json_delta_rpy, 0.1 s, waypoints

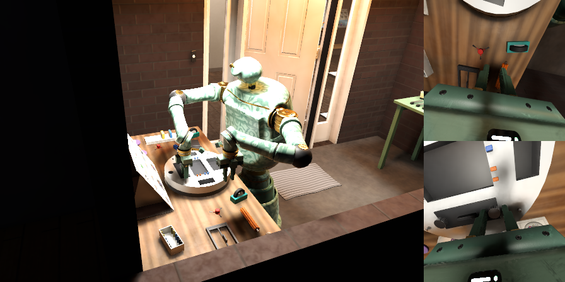R 518 4 89, 0 0 -100, 27 96 0, 34. L 442 252 179, 0 0 -100, -97 25 0, 24. Base. Camera 1227 1141 1022, -53 -69 -49, -80 60 3

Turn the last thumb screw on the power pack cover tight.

{"right": {"position": {"x": -0.5, "y": 0.2, "z": 0.4}, "rotation": {"roll": 0.0, "pitch": 0.0, "yaw": -0.4}, "grip": 0.23}, "left": {"position": {"x": 0.0, "y": 0.1, "z": 0.0}, "rotation": {"roll": 0.0, "pitch": 0.2, "yaw": 0.2}}, "base": {"forward": 0.0, "left": -0.2, "turn_left": 0.0}}
